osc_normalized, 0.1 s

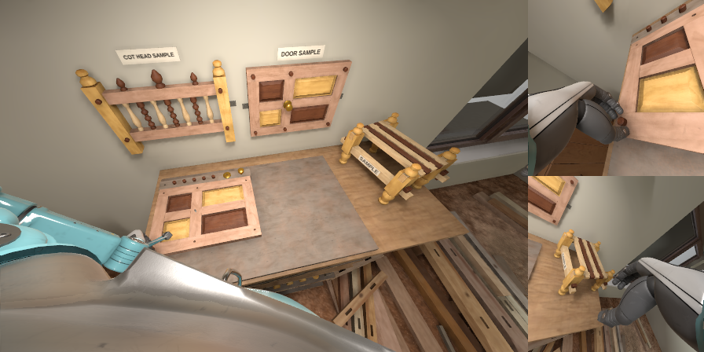R 470 -426 417, 21 -2 -98, 97 -10 21, 58, tips 15 11 125, 21 84 126, 5 84 126. L 154 474 59, 0 0 -100, -33 -94 0, 25, tips 15 -27 124, 23 -67 126, 6 -67 125. Base. Head 19 50. Camera 93 25 703, 61 21 -77, 33 -95 0

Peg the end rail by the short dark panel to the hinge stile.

[0.000, 0.000, 0.000, 0.000, 0.000, 0.000, -0.22, 0.000, 0.000, 0.000, 0.000, 0.000, 0.000, 0.000, 0.000, 0.000, 0.036, 0.017, 0.058, 0.001, 0.000, -0.021, 0.48, 0.000, 0.000, 0.000, 0.000, 0.000, 0.000, 0.000, 0.000, 0.000, 0.000, 0.000, 0.000, 0.000, 0.000]
